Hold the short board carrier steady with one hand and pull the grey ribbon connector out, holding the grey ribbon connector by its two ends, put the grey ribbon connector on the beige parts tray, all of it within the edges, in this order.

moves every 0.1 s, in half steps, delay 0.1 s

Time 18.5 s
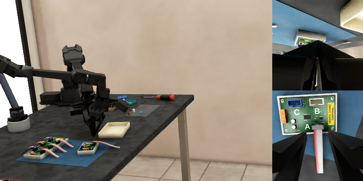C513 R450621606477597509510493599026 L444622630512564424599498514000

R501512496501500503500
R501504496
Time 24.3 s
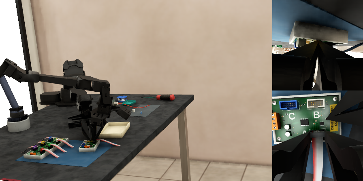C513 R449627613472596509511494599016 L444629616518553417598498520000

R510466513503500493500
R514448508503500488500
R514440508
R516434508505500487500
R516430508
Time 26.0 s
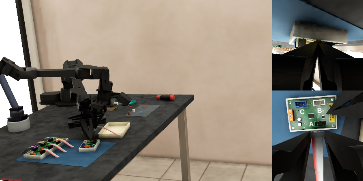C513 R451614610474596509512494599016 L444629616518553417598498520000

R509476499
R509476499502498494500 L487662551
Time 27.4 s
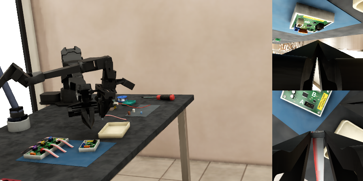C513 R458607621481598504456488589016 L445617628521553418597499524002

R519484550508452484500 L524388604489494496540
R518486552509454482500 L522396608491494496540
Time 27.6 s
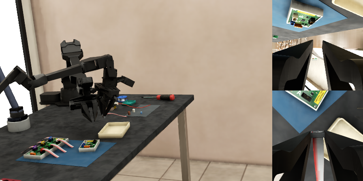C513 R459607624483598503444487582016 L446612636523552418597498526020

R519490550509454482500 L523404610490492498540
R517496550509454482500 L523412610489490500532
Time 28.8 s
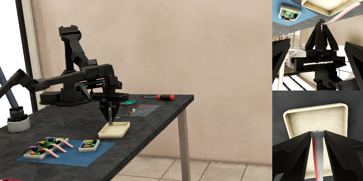C513 R463618638494600507402493520016 L450601662528552419595497532066

hold
hold
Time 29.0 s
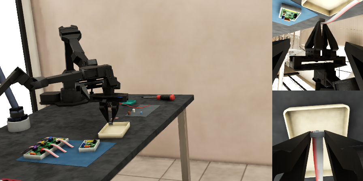C513 R463619638495600507402494518016 L450601662528552419595497532066

R511472500
R513494494504500491500
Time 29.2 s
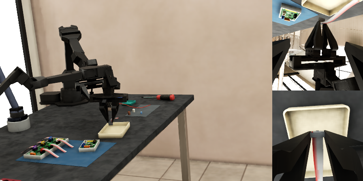C513 R463619638495600507402494518016 L450601662528552419595497532066

R514520492502500494500
R510540491503502497500
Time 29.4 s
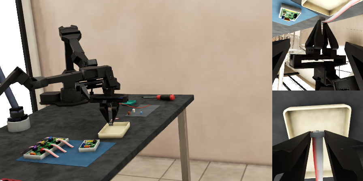C513 R463621638496600507402495517016 L450601662528552419595497532066

R508540490503502499500
R503540493
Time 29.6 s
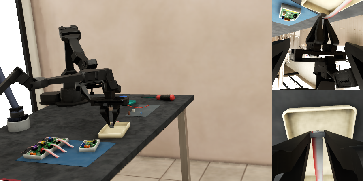C513 R464624637496600508402495518016 L450601662528552419595497532066

R502522494
R503508497
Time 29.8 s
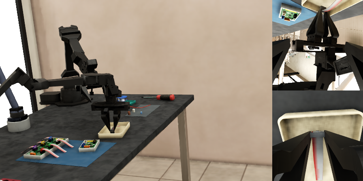C513 R463629636495600508402494518016 L450601662528552419595497532066

R505492498502500494500
R504482500
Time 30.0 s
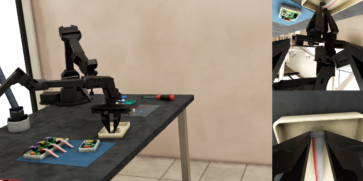C513 R463630636495600508402494518016 L450601662528552419595497532066

R504480500
hold
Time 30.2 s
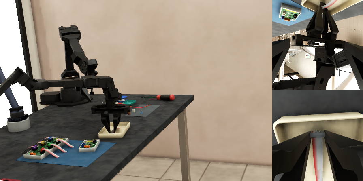C513 R463630636496600508402495518016 L450601662528552419595497532066

hold
R506480500502500494520
hold
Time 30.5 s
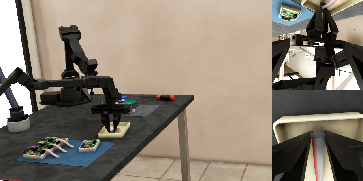C513 R463630636496600508402494518019 L450601662528552419595497532066

hold
R506476500
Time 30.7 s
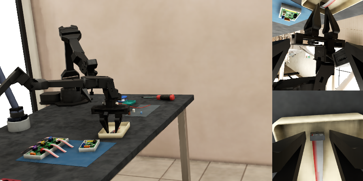C513 R463631636496600508402495518036 L450601662528552419595497532066

hold
hold
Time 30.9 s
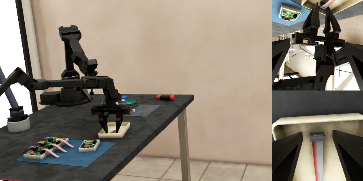C513 R463631636496600508402494518036 L450601662528552419595497532066

R509454499
R513424499504502491500
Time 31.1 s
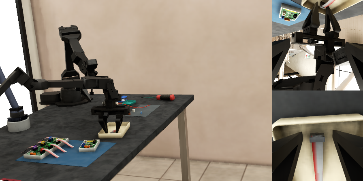C513 R463631636495600508402494518036 L450601662528552419595497532066

R510394497
R501368492
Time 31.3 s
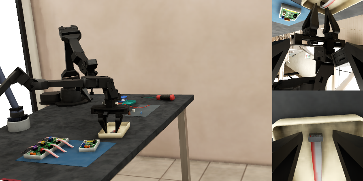C513 R462629636494600507402493518036 L450601662528552419595497532066

R489350485504502489530
R476348480
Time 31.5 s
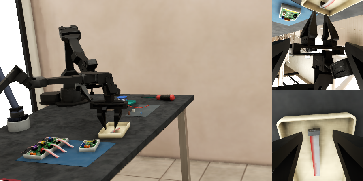C513 R462621635496600508402494518039 L450601662528552419595497532066

R465362474
R462382472
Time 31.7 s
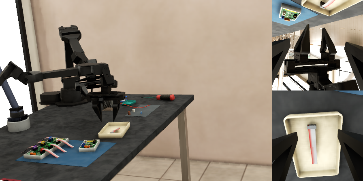C513 R459612634496600508402495518057 L450601662528552419595497532066

R467406474
R479432481503500493500
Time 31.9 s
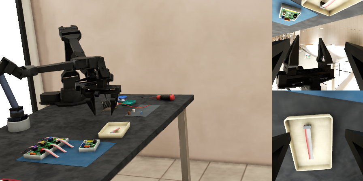C513 R456606632496600508402495519066 L450601662528552419595497532066

R492450488
hold
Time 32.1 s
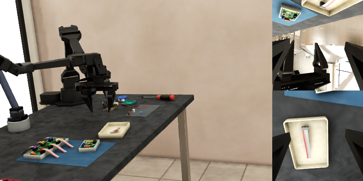C513 R454605631496600508402495519066 L450601662528552419595497532066

hold
hold
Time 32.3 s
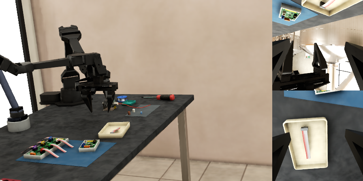C513 R454605631496600508402495518066 L450601662529552419595497532066

hold
hold
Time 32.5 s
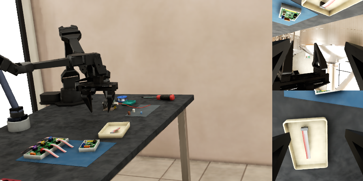C513 R454605631496600508402495518066 L450601662529552419595497532066

hold
hold
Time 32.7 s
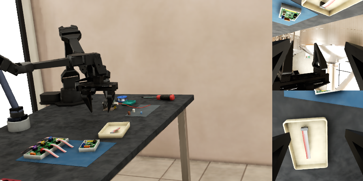C513 R454605631496600508402495518066 L450601662529552419595497532066

hold
hold
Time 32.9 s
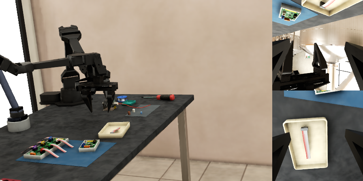C513 R454605631496600508402495518066 L450601662529552419595497532066

done
